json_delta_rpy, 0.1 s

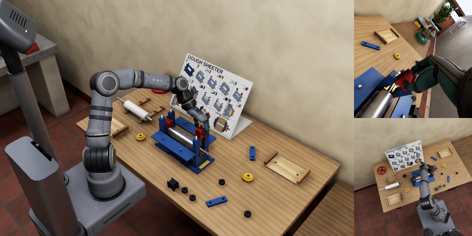R 491 -107 1007, 4 -2 -100, -1 -100 2, 24, tips 12 19 104, 17 55 106, 4 56 105. Base. Camera -375 -853 2015, 54 55 -64, 70 -71 -3

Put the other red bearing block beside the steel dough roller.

{"arm": {"position": {"x": 0.0, "y": -0.9, "z": -11.8}, "grip": 0.12}}
